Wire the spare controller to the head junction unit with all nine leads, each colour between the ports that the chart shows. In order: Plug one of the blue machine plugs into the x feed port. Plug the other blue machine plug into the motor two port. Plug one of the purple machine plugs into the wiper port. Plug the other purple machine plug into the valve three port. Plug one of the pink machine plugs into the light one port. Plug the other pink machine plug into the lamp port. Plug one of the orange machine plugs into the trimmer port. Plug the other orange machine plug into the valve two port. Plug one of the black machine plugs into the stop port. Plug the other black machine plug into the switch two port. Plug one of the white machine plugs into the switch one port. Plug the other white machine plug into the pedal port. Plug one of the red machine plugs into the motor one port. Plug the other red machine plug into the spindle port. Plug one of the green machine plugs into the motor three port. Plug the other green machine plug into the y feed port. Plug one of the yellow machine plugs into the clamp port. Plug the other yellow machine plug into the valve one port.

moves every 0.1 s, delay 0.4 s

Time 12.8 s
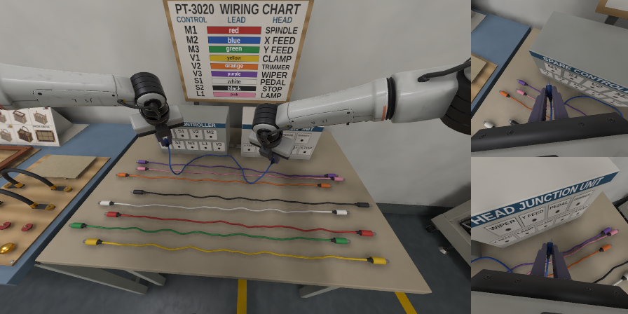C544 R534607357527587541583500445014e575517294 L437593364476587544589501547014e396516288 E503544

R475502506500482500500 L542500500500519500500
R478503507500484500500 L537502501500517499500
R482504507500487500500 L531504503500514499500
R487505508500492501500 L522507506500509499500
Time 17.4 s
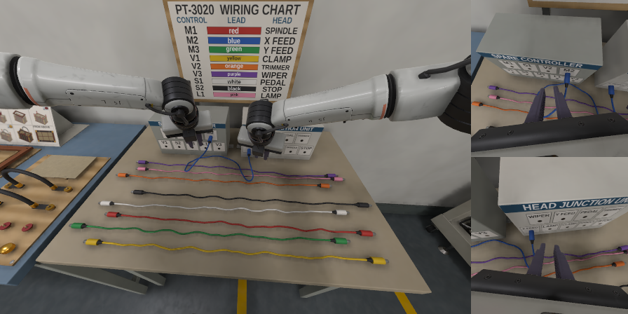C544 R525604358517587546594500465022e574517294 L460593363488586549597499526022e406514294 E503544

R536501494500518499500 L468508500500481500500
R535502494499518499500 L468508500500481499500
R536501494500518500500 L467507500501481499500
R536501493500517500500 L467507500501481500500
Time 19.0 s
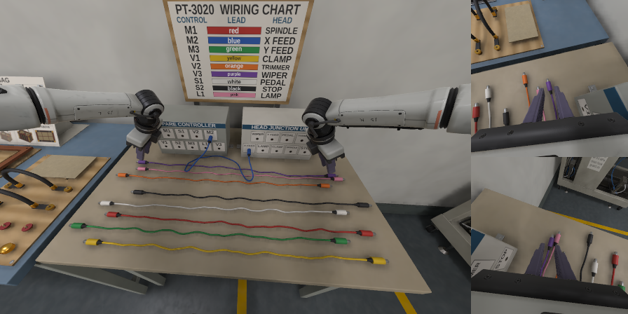C544 R586609347549587507514500401026e595521288 L405609364452586514517493598026e400525294 E503544

hold
hold
hold
R502505502500503499500 L498505500
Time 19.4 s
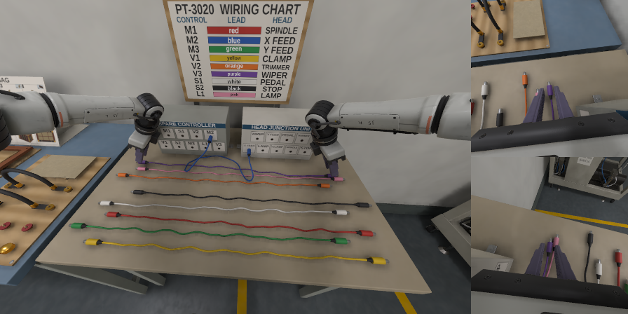C544 R590613348550587502505499400026e595525289 L402612364450586510507493600026e403529295 E503544

R504511503501505499500 L496511501500499500500
R504512502 L495515501
R502508501 L497514501
R501504501 L498509500499500500500
R500502503 L500504499497500500500
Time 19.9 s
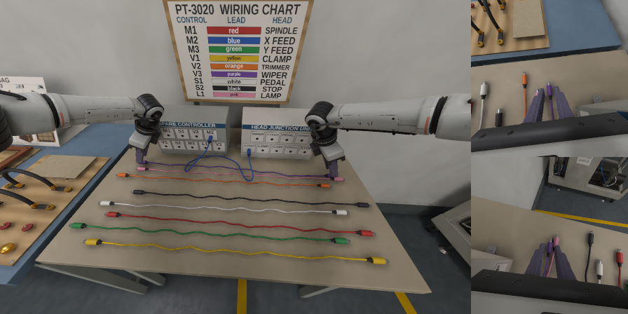C544 R590614348550587501503500400026e594526289 L402613365450586510507493600026e403529296 E503544

R501501508 L501502498496500500500
R501501511 L501501498496500500474
R500504507 L500501499497500500500
R500506503500500500473 L500501499498500500500
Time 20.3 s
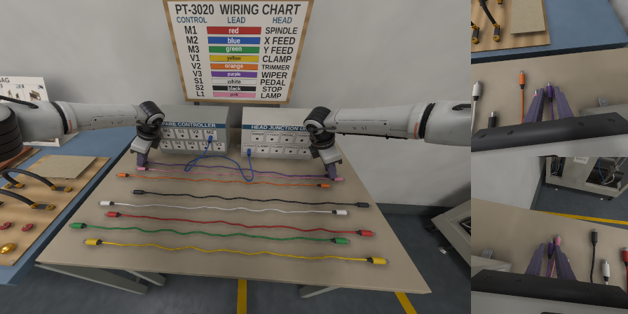C544 R591617349551586500500500400026e594528290 L400619365450586508505494600026e404533296 E503544

R501505500
hold
hold
L500500501
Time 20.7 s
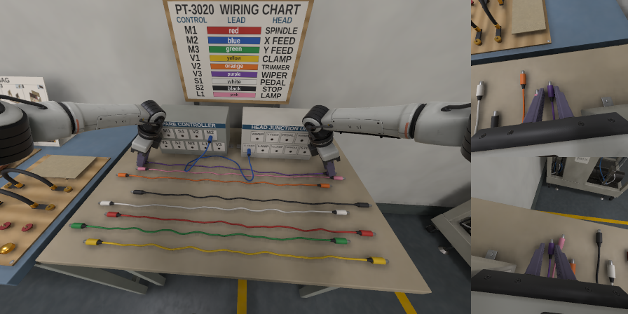C544 R591618352550586500500500400026e591530291 L400620364450587503505499600026e406534298 E503544

R501503499
hold
hold
hold
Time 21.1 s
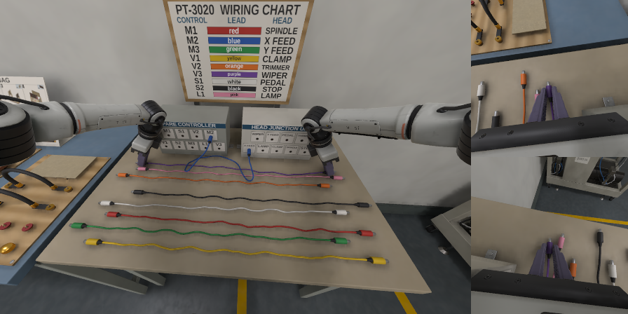C544 R591619352551586500500500400015e591531292 L400620364450587503505500600015e406534298 E503544

R500500500500500500500
hold
hold
hold
R500501500500500500510
R500501500500500500505
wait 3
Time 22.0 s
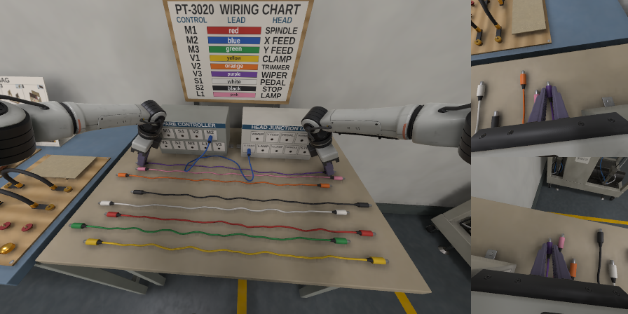C544 R591619352551586501500500400015e591530291 L400620364450587503505500600015e406534298 E503544

hold
R500499500500500500480
hold
hold
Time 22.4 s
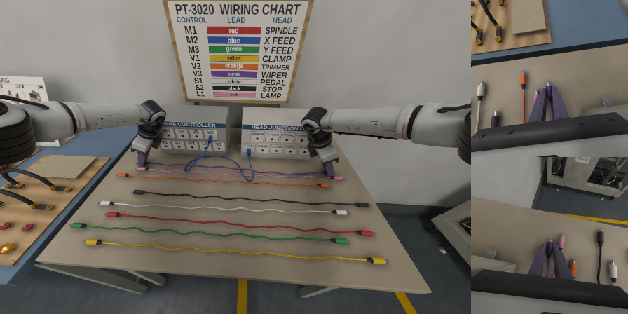C544 R591619352551586501500500400020e591530291 L400620364450587503505500600015e406534298 E503544

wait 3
R498494499500499501500 L504491498500502500500
R494487498500496501500 L508481497499504500500
R488482498500491501500 L516475497499509501500
R482482500500487501500 L525473497499514501500
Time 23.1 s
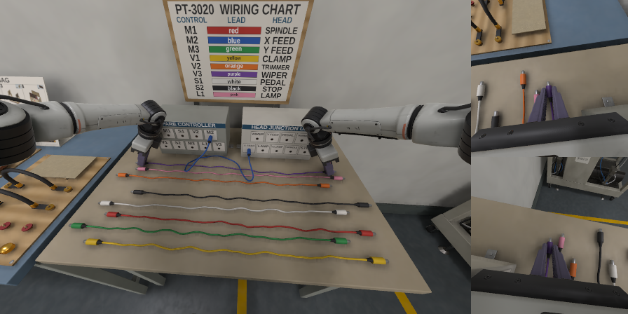C544 R591619352551586501500500400014e591530291 L400620364450587503505500600015e406534298 E503544

R478483502501484501500 L532473498499517501500
R474484502501483501500 L537474499498518501500
R472486502501482501500 L541477500498518502500
R471488503501482502500 L542479500498518502500
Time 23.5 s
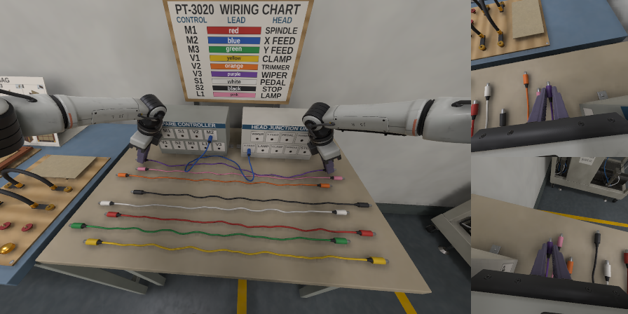C544 R589614351550587504507501400014e593527290 L404613363450586506513500599015e405529297 E503544

R470490504501482502500 L542480500498519501500
R470490504501482502500 L543480500499519501500
R469491504501482502500 L543481500499519501500
R470492504502482501500 L543480500498519501500
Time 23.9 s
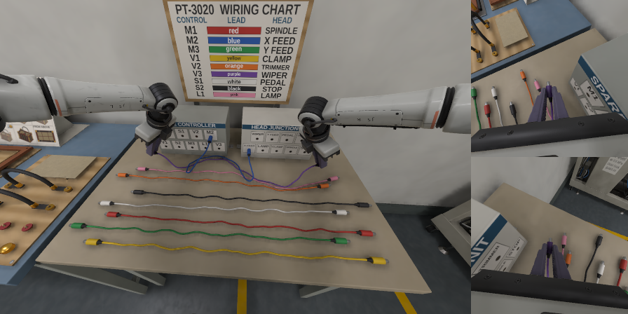C544 R578607352546587518533502406014e594521288 L420602363451586518539503592015e406522296 E503544

R469493504502482501500 L543481500498518501500
R469493503501482502500 L542480500499518501500e517486501
R470492504501482502500 L542481500499519501500
R470491504501482502500e496493500 L543482501499519501500
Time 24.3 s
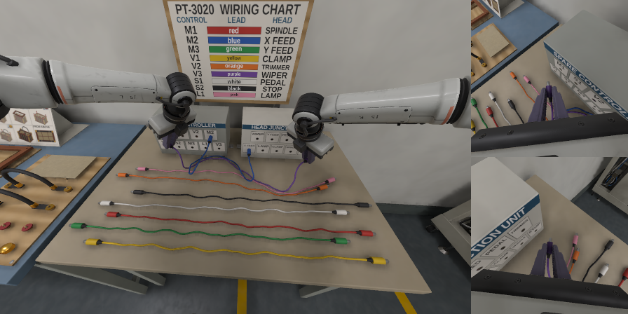C544 R565603354536588531557505418014e594518287 L439593363456585530564505577015e411517297 E503544

R469492504501482501500 L545488501498519501500
R469493504502482501500 L544496502498519501500
R470493504502482502500 L538513503499519501500
R470493504501482502500 L529529503499519501500
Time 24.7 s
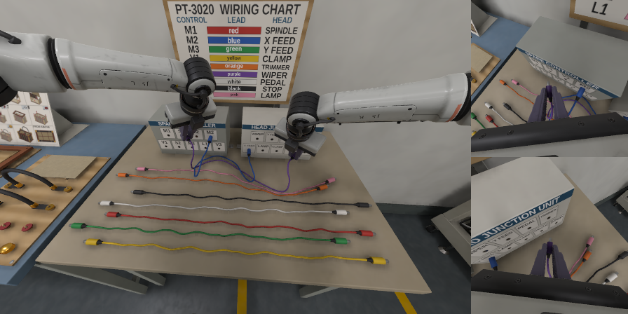C544 R551599355525588542577508437014e594516287 L457584363465585539583509556015e419511298 E503544

R469493505501482501500 L517540503499519501500
R470494506502482501500 L507544504499519500500
R473497506501484502500 L501541503499517500500
R478499506501487502500 L500534502499514500500
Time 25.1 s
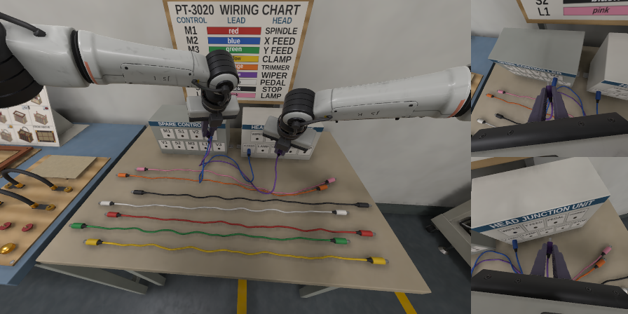C544 R538596357511587548591511461014e592514288 L476583364475585546595512530015e427511299 E503544

R484503507501492501500 L500526502500508500500
R489505508 L499519502500503500500
R494506506500499500500 L500512501
R499504504 L500506501500501500500
